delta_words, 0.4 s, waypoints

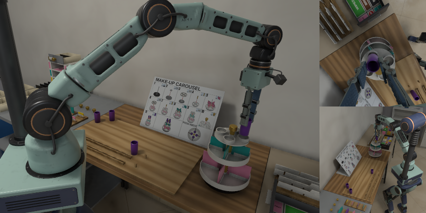R 329 344 710, 0 100 0, -73 0 -69, 32. Base. Camera 639, 2 40 91, 100 -5 0

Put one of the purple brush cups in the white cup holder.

R right 1 down 21 tipaway 0 close 32
